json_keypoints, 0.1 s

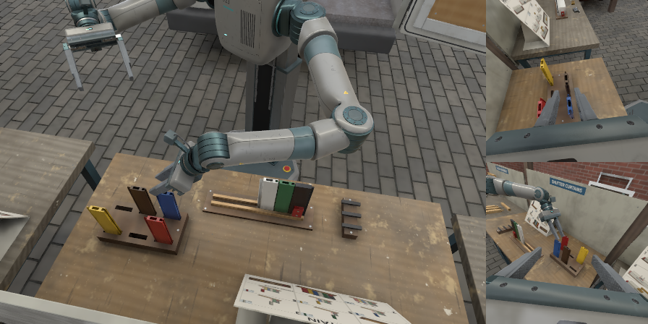R 637 -76 394, 40 79 -46, 90 -43 4, 128. L 728 206 232, 32 -59 -74, -87 -49 1, 38. Base. Camera 947 687 955, -48 -38 -79, -64 77 1
{"right": {"points": [589.2, -171.4, 449.4, 570.5, -44.5, 390.8, 703.9, -108.4, 396.9]}, "left": {"points": [689.4, 277.0, 320.8, 703.1, 191.7, 232.6, 753.7, 220.1, 232.1]}, "base": [0.0, 0.0, 0.000]}

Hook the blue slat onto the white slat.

{"right": {"points": [588.8, -171.1, 449.5, 570.1, -44.2, 391.0, 703.5, -108.0, 397.2]}, "left": {"points": [694.0, 271.4, 305.3, 708.6, 186.2, 217.2, 759.1, 214.8, 217.0]}, "base": [0.1, 0.0, 0.000]}
